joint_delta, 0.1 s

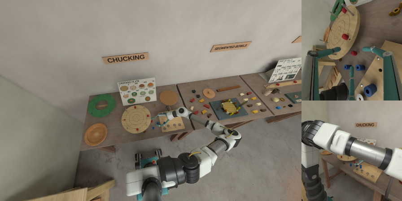R joints 51 75 -76 109 -49 42 -84, 446 -123 42, 10 81 -57, -7 -57 -82, 84, tips 0 -49 200, 42 24 200, -42 24 200. Torso joints 329. Base. Head -10 58. Camera 88 -22 1005, 52 -9 -85, -17 -98 -1

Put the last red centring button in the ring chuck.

R501466489495470476526501t500500500i500500500m500500500 B500500500 E500500
